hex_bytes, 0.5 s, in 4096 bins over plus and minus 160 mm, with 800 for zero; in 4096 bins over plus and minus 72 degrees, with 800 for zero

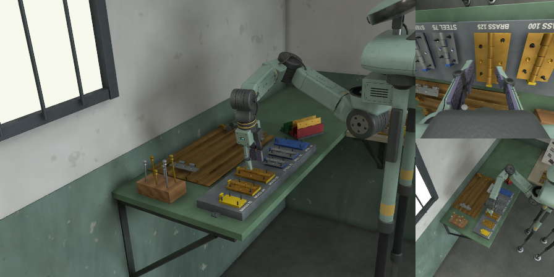R 115 681 1424, 12 98 17, -55 21 -81, 45. Base. Camera 768, -2 38 92, 100 6 0

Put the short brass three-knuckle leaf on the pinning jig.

44627293779E88D7D4A00800800800
